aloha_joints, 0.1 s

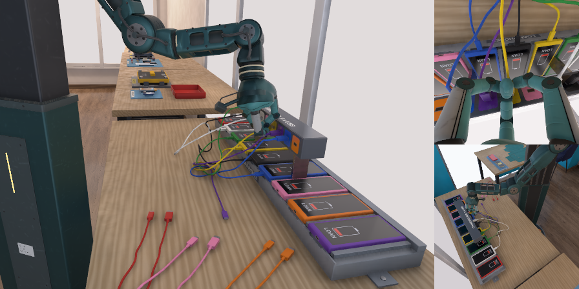R joints 86 31 68 -20 -88 -79, 127 -531 139, 35 -28 -89, 93 -1 37, 16, tips 0 -9 135, 17 10 140, 18 -11 118. Torso joints 823. Base. Camera -693 -624 412, 90 25 -36, 28 -96 4
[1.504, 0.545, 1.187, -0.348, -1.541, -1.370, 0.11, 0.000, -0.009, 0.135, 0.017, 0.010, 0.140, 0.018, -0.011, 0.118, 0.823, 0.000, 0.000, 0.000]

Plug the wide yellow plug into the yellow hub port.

[1.504, 0.558, 1.151, -0.341, -1.523, -1.362, 0.01, 0.000, 0.007, 0.122, -0.014, -0.008, 0.110, 0.017, -0.010, 0.122, 0.823, 0.000, 0.000, 0.000]
